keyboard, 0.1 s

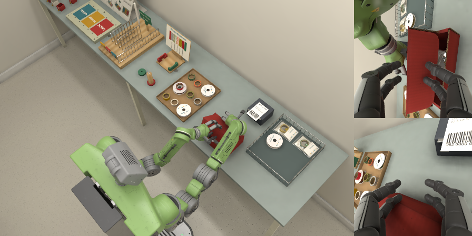R 176 1707 1014, -5 75 66, 79 43 -43, 50, tips 18 -33 147, 18 33 147, -18 33 146, -18 -33 147. L 74 1615 890, 69 60 40, -43 79 -43, 50, tips 19 33 147, 18 -33 146, -18 -33 147, -18 32 146. Base. Camera 1789, -8 85 52, 100 9 0

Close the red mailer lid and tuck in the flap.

L> d1 f1 w1
